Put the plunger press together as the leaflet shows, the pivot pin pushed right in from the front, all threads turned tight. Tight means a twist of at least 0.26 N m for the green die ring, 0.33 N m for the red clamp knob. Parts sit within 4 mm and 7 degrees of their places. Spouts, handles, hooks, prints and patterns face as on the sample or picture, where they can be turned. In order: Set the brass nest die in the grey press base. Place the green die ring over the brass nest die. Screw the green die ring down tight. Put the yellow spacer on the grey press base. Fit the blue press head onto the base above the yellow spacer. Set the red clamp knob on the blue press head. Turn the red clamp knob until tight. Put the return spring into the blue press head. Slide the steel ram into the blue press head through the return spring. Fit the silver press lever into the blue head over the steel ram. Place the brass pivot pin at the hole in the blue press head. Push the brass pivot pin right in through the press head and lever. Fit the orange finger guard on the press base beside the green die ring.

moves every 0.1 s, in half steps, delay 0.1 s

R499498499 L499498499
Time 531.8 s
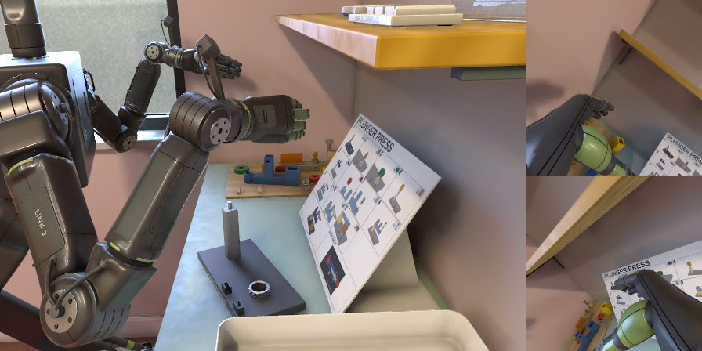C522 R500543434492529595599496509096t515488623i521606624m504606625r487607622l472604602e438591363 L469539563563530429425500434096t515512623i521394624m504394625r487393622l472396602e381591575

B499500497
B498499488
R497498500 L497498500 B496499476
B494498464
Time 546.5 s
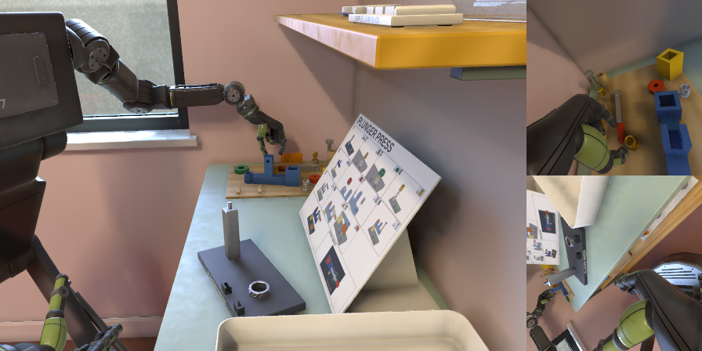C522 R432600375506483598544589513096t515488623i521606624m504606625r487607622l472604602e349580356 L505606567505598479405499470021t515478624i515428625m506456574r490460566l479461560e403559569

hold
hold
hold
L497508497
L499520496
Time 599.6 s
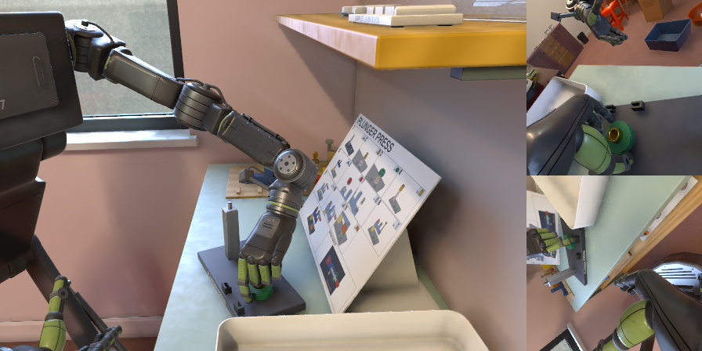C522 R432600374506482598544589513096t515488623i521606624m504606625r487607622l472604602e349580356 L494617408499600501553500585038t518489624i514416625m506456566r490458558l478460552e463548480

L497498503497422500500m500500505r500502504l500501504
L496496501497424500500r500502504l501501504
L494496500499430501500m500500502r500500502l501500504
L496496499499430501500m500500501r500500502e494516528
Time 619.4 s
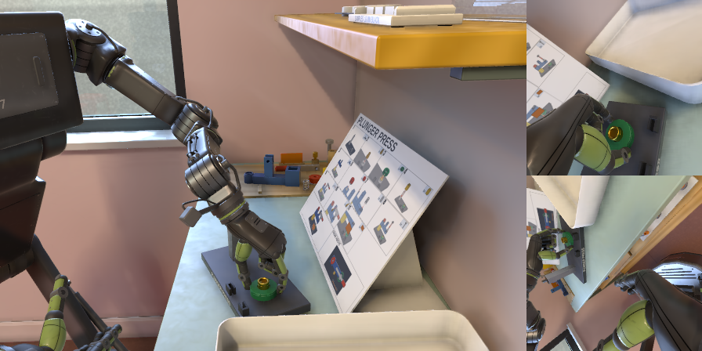C522 R432600374506483598544589513096t515488623i521606624m504606625r487607622l472604602e349580356 L496617408499600500407499536027t520480624i513423625m506455562r490457555l478458551e457563493

L500496497
Lt497462487i507540485
hold
hold
L499496499499510501500
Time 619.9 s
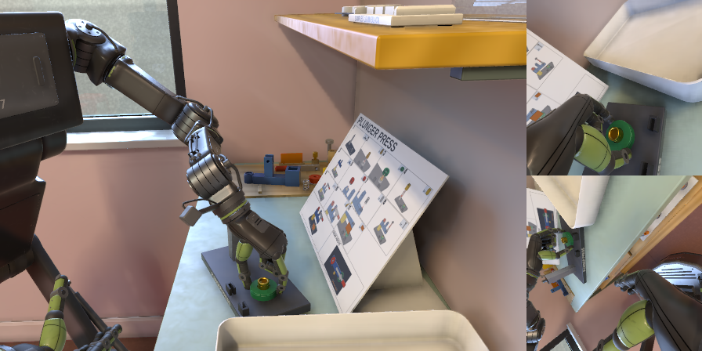C522 R432600374506483598544589513096t515488623i521606624m504606625r487607622l472604602e349580356 L496617408499600500408499538027t520481624i514424625m506455562r490457555l478458551e457563493

L499496499499520501500t496462486
L499496499499520499500
Lt494462486i507540485
hold
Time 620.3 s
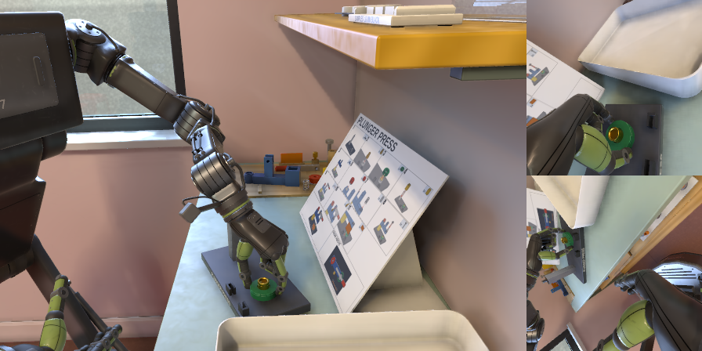C522 R432600374506483598544589513096t515488623i521606624m504606625r487607622l472604602e349580356 L496617408499600500412499547027t521481624i514424625m506455562r490457555l478458551e458562495

Lt492462487
Lt494467490i506535489
Lt496486497i503515497
Lt500501500i500499500
Lt500503500i500497500
Lt500504500i500496500
L499498501t497511500i500490500m500501504r500502504l500501503
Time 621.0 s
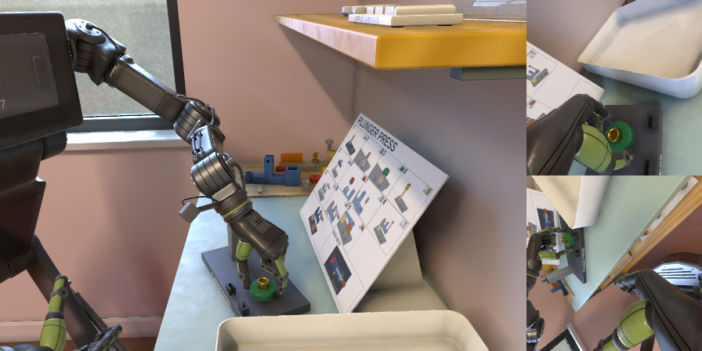C522 R432600374506483598544589513096t515488623i521606624m504606625r487607622l472604602e349580356 L496617407499600500412499548031t521484624i513422625m506455562r490457555l478458551e458562495

Lt495509500i501492500m500502507
Lt495505500i501496500m500501508r500502507l501502506
Li501501500m500500507r500500504l501501503
L500484503t498499500m500500505r500500504
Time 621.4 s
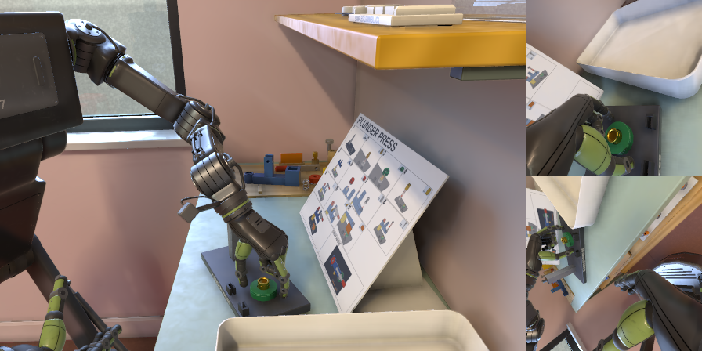C522 R432600374506483598544589513096t515488623i521606624m504606625r487607622l472604602e349580356 L496617407499600500412499548043t517493624i514413625m506457569r490459560l478460554e458562495

L500468503r500500502l500500502
L503448511497496500500r500500502e515478513
L505434526497492500500t500498500i501502500m500500501r500501503l500501503
L515428550494488500500t500495500i501506500r500501502
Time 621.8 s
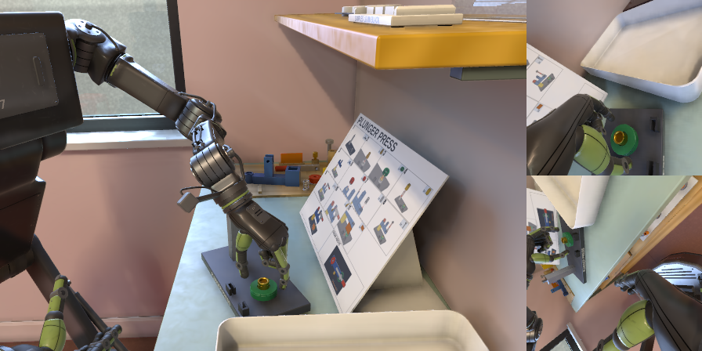C522 R432600374506483598544589513096t515488623i521606624m504606625r487607622l472604602e349580356 L496611408499600499412500547042t515492624i514415625m506457574r490459564l478460557e460560496

L520432572492482500500t500498500i500502500
L526440589489480500500
L527450597489480500500i500498500
L527458599489480500500e496480588
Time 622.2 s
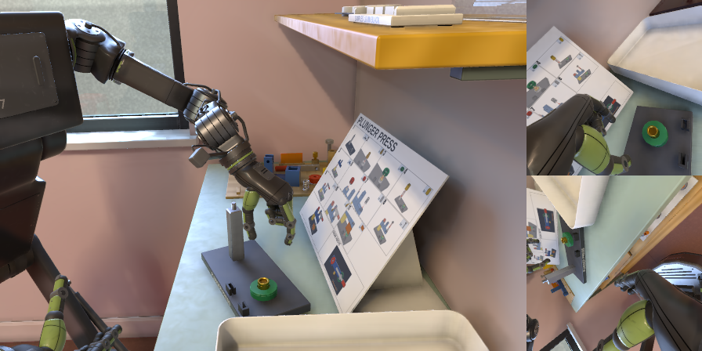C522 R432600374506483598544589513096t515488623i521606624m504606625r487607622l472604602e349580356 L500596422500600493407503536037t515489624i515418625m506457574r490460566l478461559e462556510

L528464601490480498500e490476588
L528470604490480498500e483476586
L528472604489480500500
L530476605490480501500
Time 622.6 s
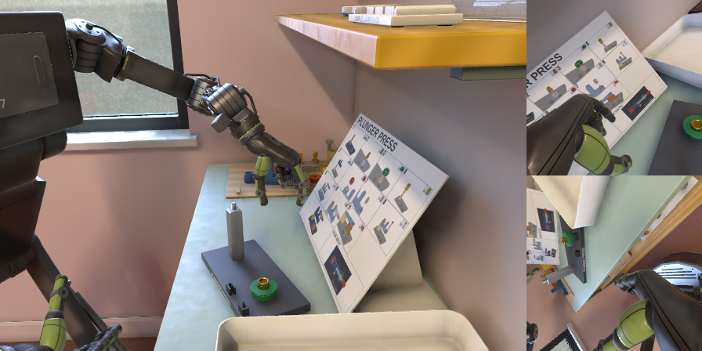C522 R432600374506483598544589513096t515488623i521606624m504606625r487607622l472604602e349580356 L507589443503599485402506521038t515490624i515417625m506457574r490460566l478461559e459551530

L531480604492480500500
L531486604490478498500
L530488605490478498500
L531490607489480500500
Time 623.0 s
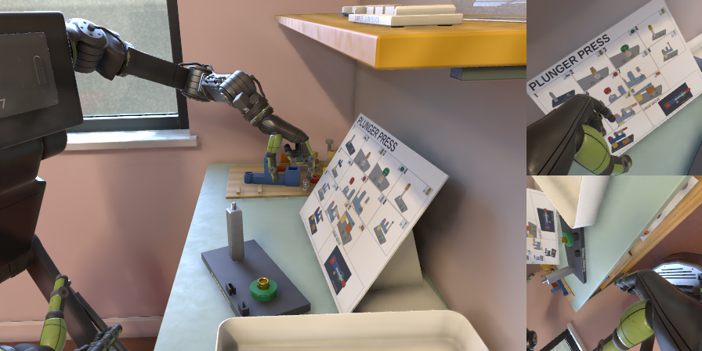C522 R432600375506483598544589513096t515488623i521606624m504606625r487607622l472604602e349580356 L514585465506597478400507505038t515490624i515417625m506457574r490460566l478461559e453546547

L532492605489480500500
L532496605490480498500e465452553
L532498605490480498500
L534500604490480498500
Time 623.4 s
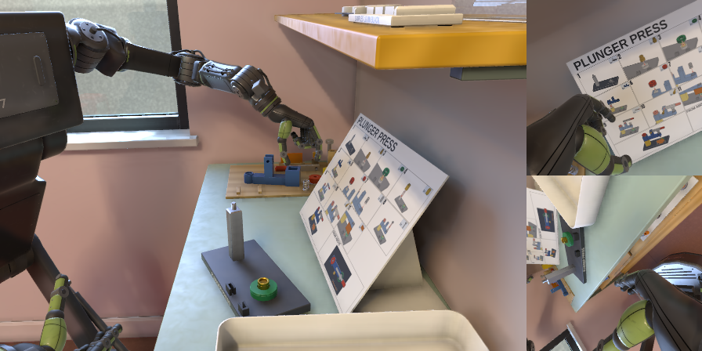C522 R432600375506483598544589513096t515488623i521606624m504606625r487607622l472604602e349580356 L521584488510595472401507489038t515490624i515417625m506457574r490460566l478461559e444536560

L532506602490478498500
L534510601490478498500
L535516600490480498500
L538524597490480498500
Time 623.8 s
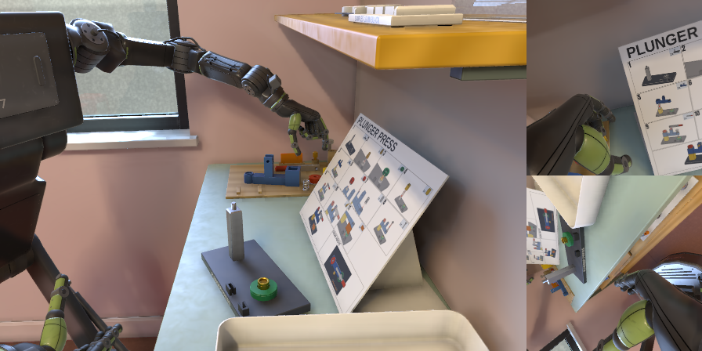C522 R432600375506483598544589513096t515488623i521606624m504606625r487607622l472604602e349580356 L530585511516593467404507473038t515490624i515417625m506457574r490460566l478461559e438529567

L541532594490480498500
L541544583490480498500
L540554570490480498500
L530552543493484498500
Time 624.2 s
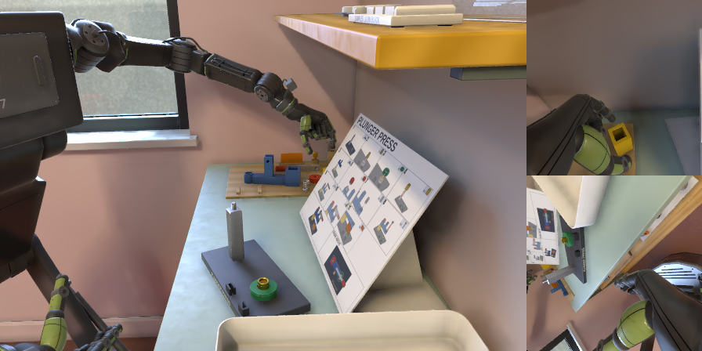C522 R432600375506483598544589513096t515488623i521606624m504606625r487607622l472604602e349580356 L539593531522590462409505458038t515490624i515417625m506457574r490460566l478461559e438530567

L520540517496490499500
L510520502499494499500
L501504499
hold
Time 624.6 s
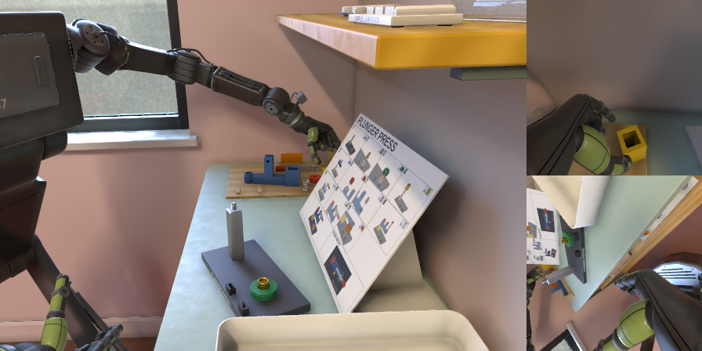C522 R432600375506483598544589513096t515488623i521606624m504606625r487607622l472604602e349580356 L545602536526588460413503451038t515490624i515417625m506457574r490460566l478461559e440537564

hold
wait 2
L497496497
L497496494
hold
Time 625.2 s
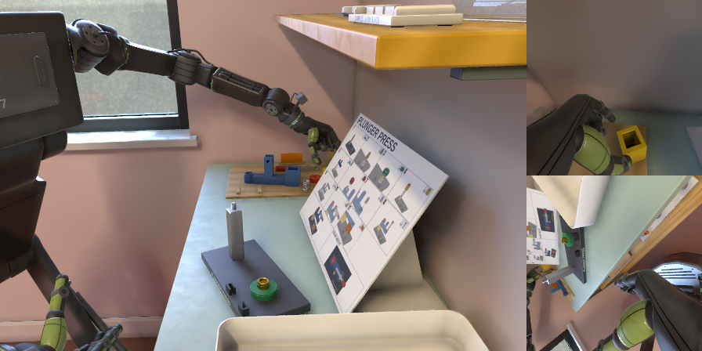C522 R432600375506483598544589513096t515488623i521606624m504606625r487607622l472604602e349580356 L545602536526588460413503450038t515490624i515417625m506457574r490460566l478461559e440537563

hold
L497496500
hold
L499498499
L500508494
L503518489
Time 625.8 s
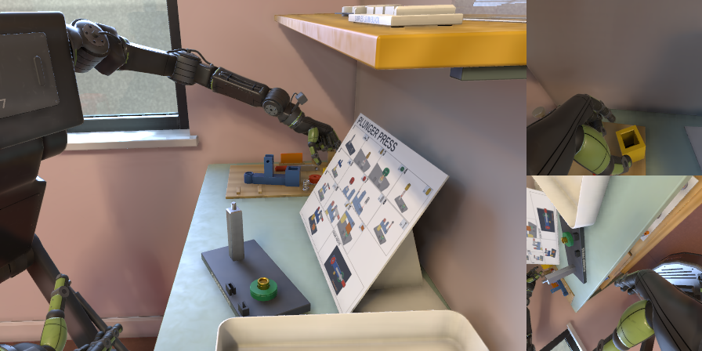C522 R432600375506483598544589513096t515488623i521606624m504606625r487607622l472604602e349580356 L545602536526588460413503450038t515490624i515417625m506457574r490460566l478461559e440537563

L506530483
L507534479
L506528483
L502516490
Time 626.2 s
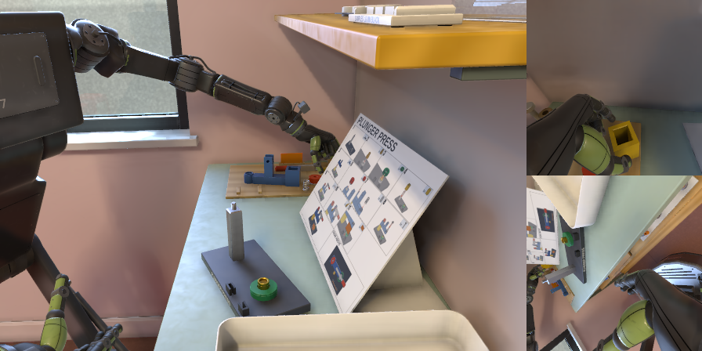C522 R432600375506483598544589513096t515488623i521606624m504606625r487607622l472604602e349580356 L546608533526588460413503450038t515490624i515417625m506457574r490460566l478461559e442542560

L499504496
hold
hold
Lt500495500i500505500
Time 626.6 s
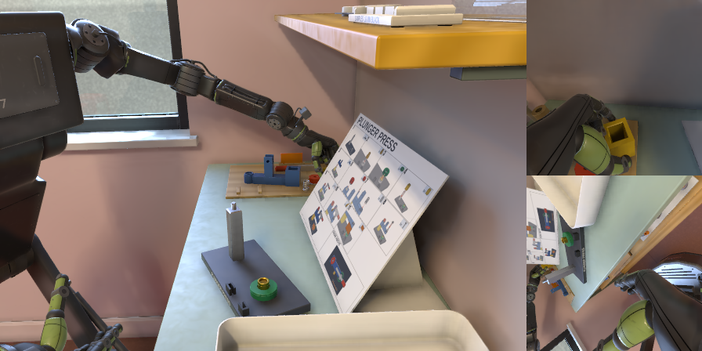C522 R432600375506483598544589513096t515488623i521606624m504606625r487607622l472604602e349580356 L547611532526588460413503450038t515490624i515417625m506457574r490460566l478461559e443544558

hold
Li500505500
Lt500496500i500505500
Li500505500
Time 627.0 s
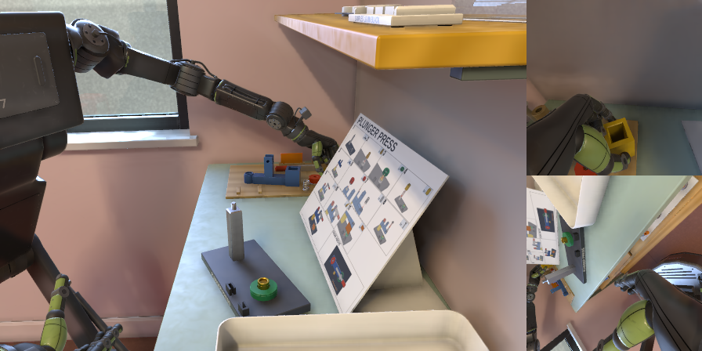C522 R432600375506483598544589513096t515488623i521606624m504606625r487607622l472604602e349580356 L547611532526588460413503450031t515485624i515422625m506457574r490460566l478461559e443544558

Lt500496500i500505500
Lt500496500i500504500
Lt500496500i500499500
Lt500499500i500502500
Lt501491498i501510498m500500498r500500498l501500499
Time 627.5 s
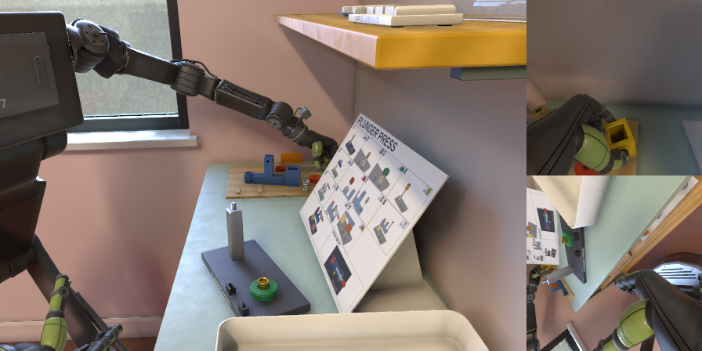C522 R432600375506483598544589513096t515488623i521606624m504606625r487607622l472604602e349580356 L547611532526588460413503450025t515481625i515425625m506457574r490460566l478461559e443544558

Lt501483497i502519496m500500497r500500497l501499497
Lt501479495i502522494m500500497
Li502520495m500500497r500500497l501500497
Lt502478495i503522495m500500497r500500497l500500498
Lm500500497l500500498
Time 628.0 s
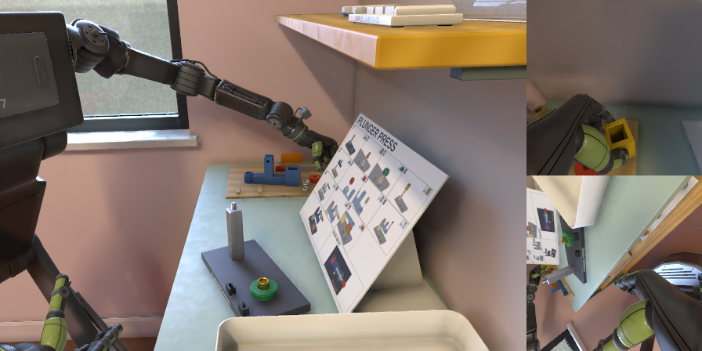C522 R432600375506483598544589513096t515488623i521606624m504606625r487607622l472604602e349580356 L547611532526588460413503450022t515479624i515428625m506456570r490460562l479461556e443544558

Lt502479495i503522494m500500497r500500497l500500498
hold
L497490497500502500500m500500497r500499497l500499498
L496474496500506500500
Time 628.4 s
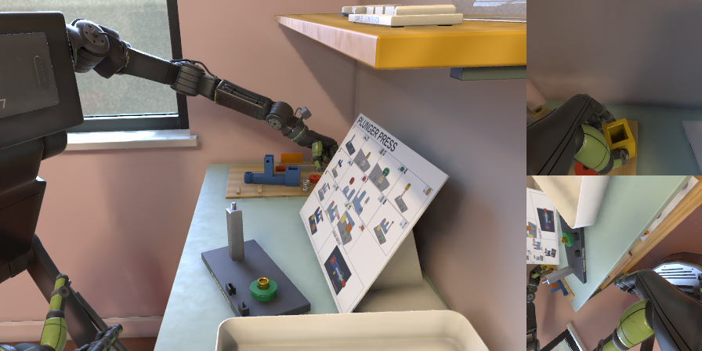C522 R432600375506483598544589513096t515488623i521606624m504606625r487607622l472604602e349580356 L547611532526588460413503450022t515480624i515429625m506456567r490460559l479461553e443544558

L492452489500512500500t502478495m500500497l500499498
L482430476500524500500m500499498r500499498l500499499
L471418461500532500500
L463416450500536500500
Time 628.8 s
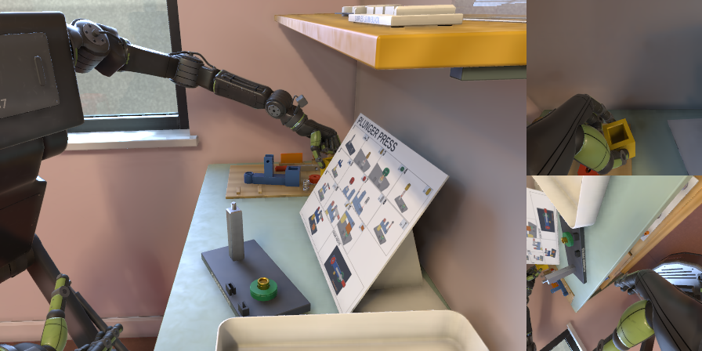C522 R432600375506483598544589513096t515488623i521606624m504606625r487607622l472604602e349580356 L544600528520588457407503462023t515480624i515429625m506456564r490459557l478459551e442539562

L457424439500538500500m500499499r499498499l500499499
L454432433499540499500
L452438427499540499500
L449444424500538500500
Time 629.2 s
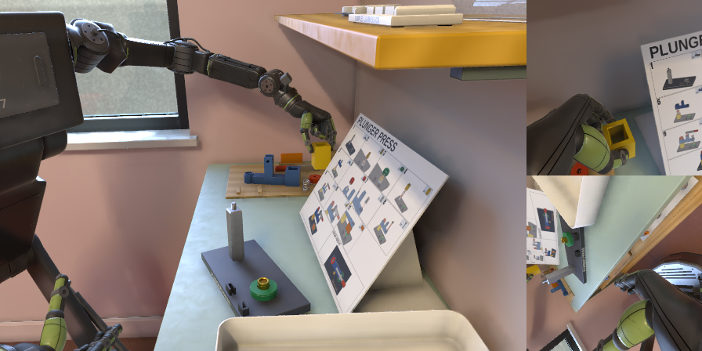C522 R432600375506483598544589513096t515488623i521606624m504606625r487607622l472604602e349580356 L535585514508588453401504490023t515480624i515429625m506455563r490457556l478458551e439530566

L446452421499538501500
L445458420499538501500
L445460417500538500500e509498494
L445466417500540500500
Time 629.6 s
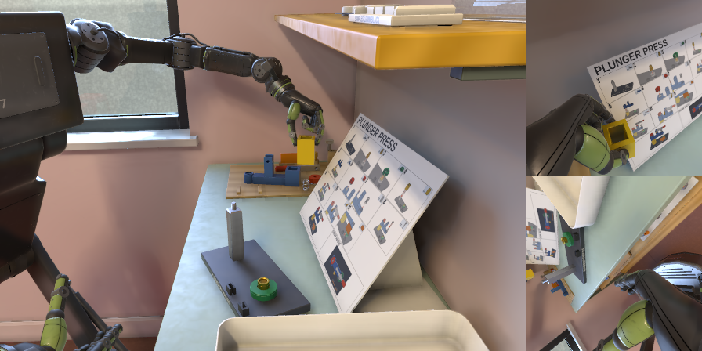C522 R432600375506483598544589513096t515488623i521606624m504606625r487607622l472604602e349580356 L523576497494588453402503518023t515480624i515429625m506455563r490457556l478458550e438527567

L445470417499538501500
L443474416499538501500
L442476414499538499500
L442480414499538499500
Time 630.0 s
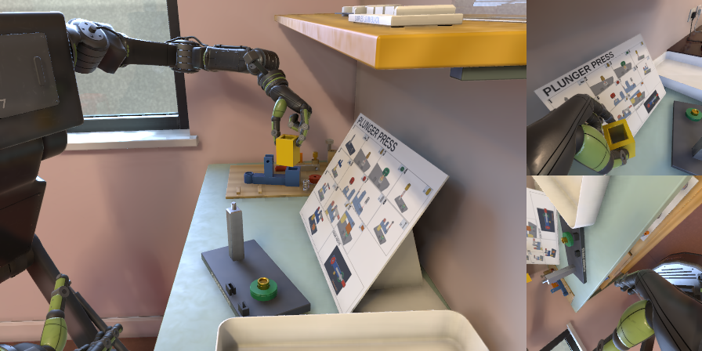C522 R432600375506483598544589513096t515488623i521606624m504606625r487607622l472604602e349580356 L511571479480588456411503546023t515480624i515429625m506455563r490457556l478458550e442529564

L442482414500538500500
L441486413500538500500
L441492413500538500500
L441496413499538501500e539526445
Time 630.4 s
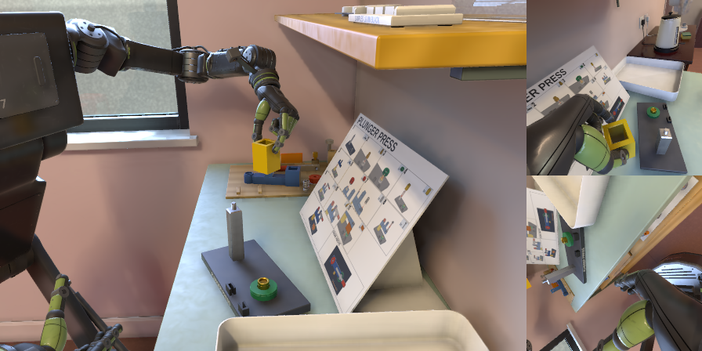C522 R432600375506483598544589513096t515488623i521606624m504606625r487607622l472604602e349580356 L498568461469588464428504569023t515480624i515429625m506455563r490457556l478458550e448536557

L442500414499538501500
L443508419500536500500
L450516429500532500500
L468520453500522500500
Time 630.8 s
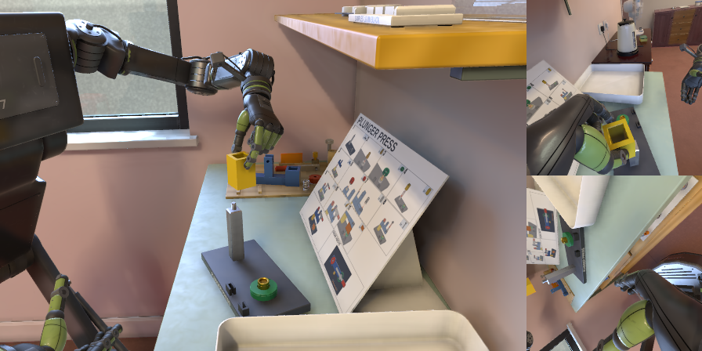C522 R432600375506483598544589513096t515488623i521606624m504606625r487607622l472604602e349580356 L485569443460588473450504587023t515480624i515429625m506455563r490457556l478458550e456542544

L483518477500510500500
L493510496
hold
L499496501499500499500
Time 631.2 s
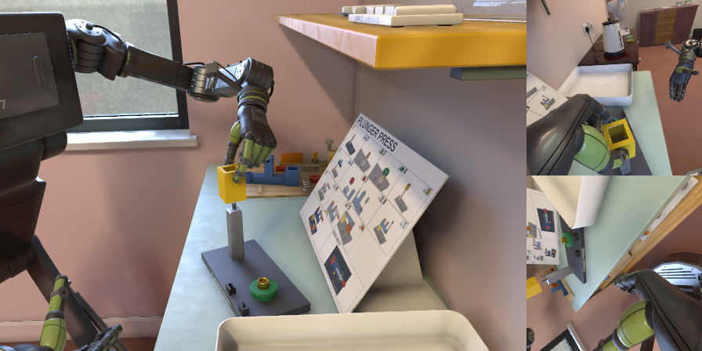C522 R432600374506483598544589513096t515488623i521606624m504606625r487607622l472604602e349580356 L482573438458588477457503590023t515480624i515429625m506455563r490457556l478458550e459545538

hold
hold
L499506501
L500514503500500503500
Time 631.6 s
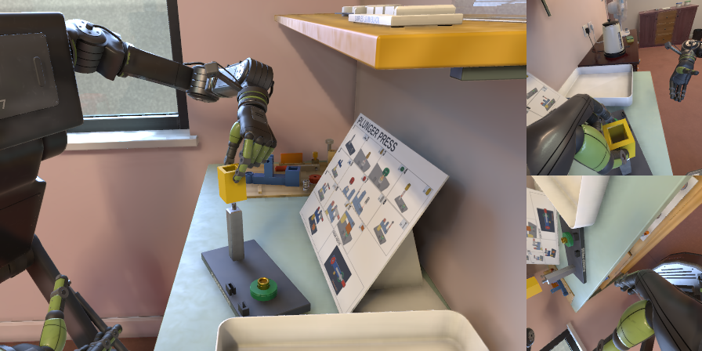C522 R432600374506483598544589513096t515488623i521606624m504606625r487607622l472604602e349580356 L482573438458588476457504590023t515480624i515429625m506455563r490457556l478458550e458545538

L500516503
L499514501
L496518501
L496524501
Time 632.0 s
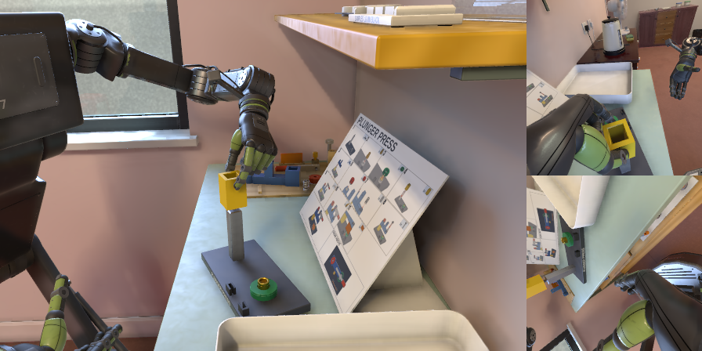C522 R432600374506483598544589513096t515488623i521606624m504606625r487607622l472604602e349580356 L482577438457587476457504590023t515480624i515429625m506455563r490457556l478458550e458547538

L499526501
L499526501
L499526501
L499526501
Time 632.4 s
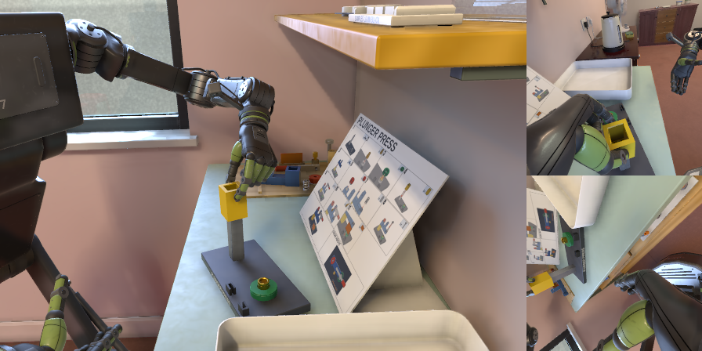C522 R432600375506483598544589513096t515488623i521606624m504606625r487607622l472604602e349580356 L482584439457587476457503590023t515480624i515429625m506455563r490457556l478458550e457549538

L497526500
L497526500
L499524501
L497526500
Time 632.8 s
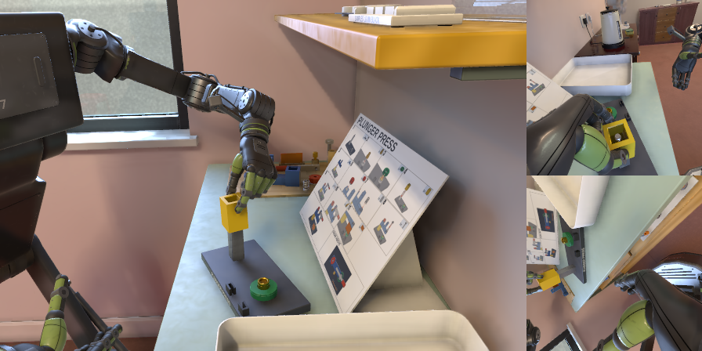C522 R432600375506483598544589513096t515488623i521606624m504606625r487607622l472604602e349580356 L482590439457587476457504590023t515480624i515429625m506455563r490457556l478458550e455552538

L497526500
L497526500
L497526500
L497526500
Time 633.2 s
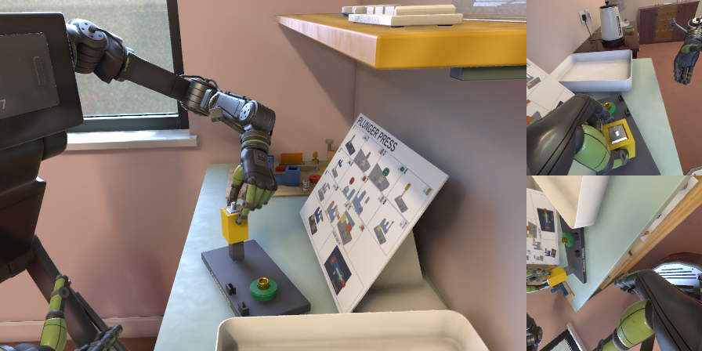C522 R432600375506483598544589513096t515488623i521606624m504606625r487607622l472604602e349580356 L482596439457587476457504590023t515480624i515429625m506455563r490457556l478458550e454554537

L499526501
L499526501
L497526500e499504496
L497524500
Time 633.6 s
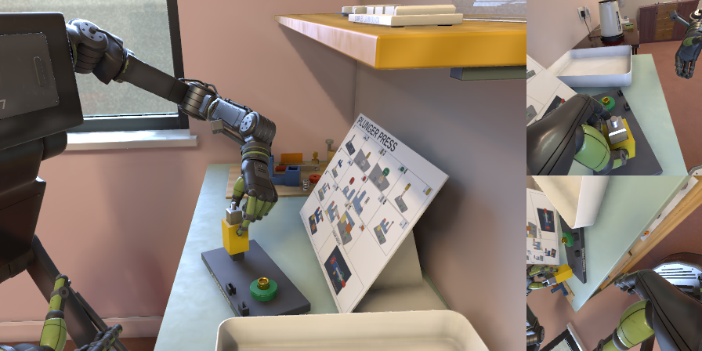C522 R432600375506483598544589513096t515488623i521606624m504606625r487607622l472604602e349580356 L482603438457587476457504590023t515480624i515429625m506455563r490457556l478458550e453557536

L499518501
L497514500
L497506500
hold
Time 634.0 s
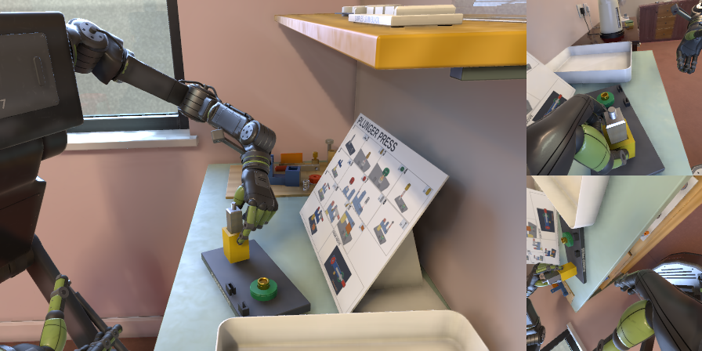C522 R432600374506483598544589513096t515488623i521606624m504606625r487607622l472604602e349580356 L482607438457587476457504590023t515480624i515429625m506455563r490457556l478458550e453558535

hold
hold
hold
L497498503
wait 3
Lt501489498i501511498
Lt500501500i500501500
Lt500502500i500498500
Lt500504500i500496500
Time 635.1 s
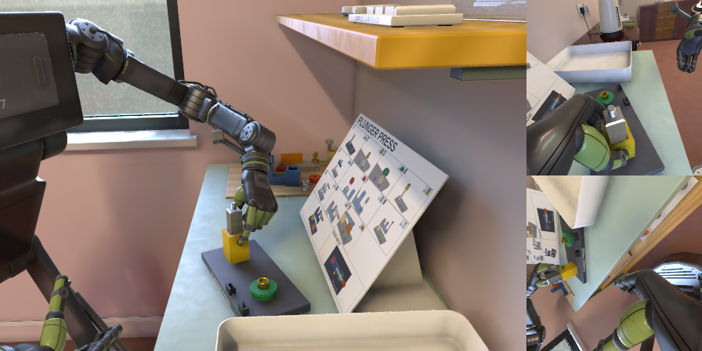C522 R432600374506483598544589513096t515488623i521606624m504606625r487607622l472604602e349580356 L482607439457587476457504590025t515481625i515427626m506455563r490457556l478458550e453558535

Lt500508500i500491500m500501503r500501502l500501501
Lt500507500i500491500m500501506r501504504l501503503
Lt500504500i500495500r500501505l500502504
Lm500500506r500501503l501501506
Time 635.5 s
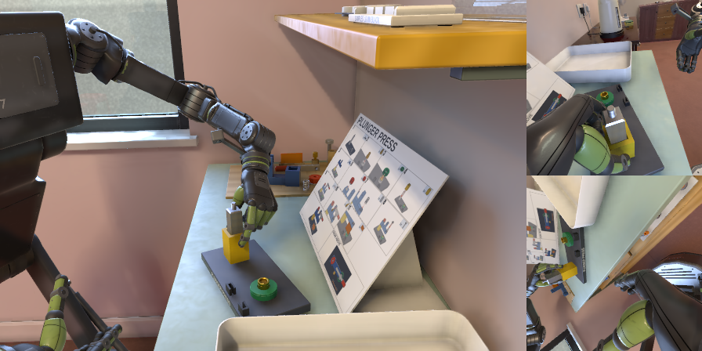C522 R432600374506483598544589513096t515488623i521606624m504606625r487607622l472604602e349580356 L482607439457587476457504590036t514488625i515418626m506456567r490459558l478460552e453558535

L501492501t500499500m500500505r500499505l501501505
L507478504m500501505
L515466516501498499500l500500502
L525458529504494499500r500500502
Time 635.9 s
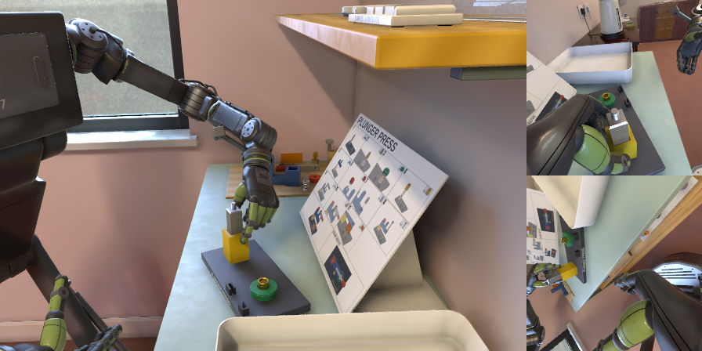C522 R432600374506483598544589513096t515488623i521606624m504606625r487607622l472604602e349580356 L483604439457587476457504590036t514488624i515418626m506456573r490459564l479461558e453557536

L530458549510486496500t500502500i500498500l500500501
L533466571516480496500
L534474590518476496500r500501501
L532480597521474496500
